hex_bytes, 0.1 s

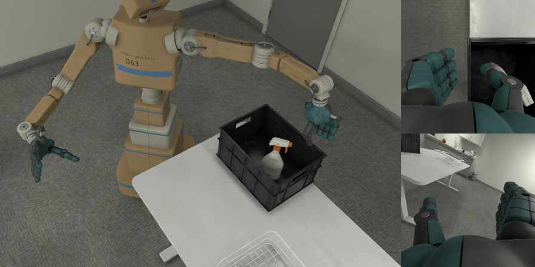R -622 1332 974, 71 7 -70, -63 -37 -68, 156, tips 0 -96 181, 43 93 184, 14 93 184, -14 93 184, -43 93 184. L 575 1186 1056, 16 96 -22, -82 0 -58, 60, tips 0 45 180, 43 -41 184, 14 -41 184, -14 -41 184, -43 -41 184. Camera 1458, 3 75 67, 100 -4 0

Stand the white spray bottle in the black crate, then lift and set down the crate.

8008008008008008000008008008008008008008008008008008008008008008007F880180E8008008009FA80080080080080E80180080E80180080E80180080E801
